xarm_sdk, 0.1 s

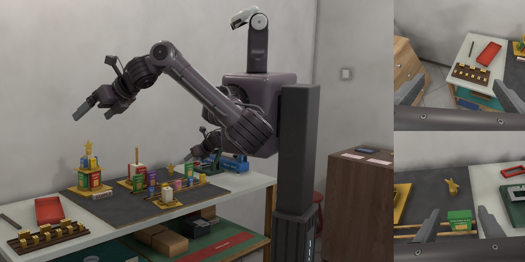R 530 -335 128, 79 -23 -58, -28 -96 0, 59. L 324 504 468, 80 7 -60, 1 -99 -11, 110. Base. Camera -529 1318 653, 52 -83 -19, -85 -53 1
right.set_servo_cartesian([530.2, -334.5, 127.5, 179.8, -54.8, -15.8])
right.set_gripper_position(456)
left.set_servo_cartesian([323.5, 503.7, 468.1, -169.8, -52.5, -7.6])
left.set_gripper_position(850)
base.move(0.0, 0.0, 0.0)

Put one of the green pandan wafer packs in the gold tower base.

right.set_servo_cartesian([530.5, -335.0, 125.9, 179.8, -54.8, -15.9])
right.set_gripper_position(433)
left.set_servo_cartesian([322.6, 503.4, 468.5, -169.7, -52.5, -7.7])
base.move(-0.1, -0.1, 0.0)
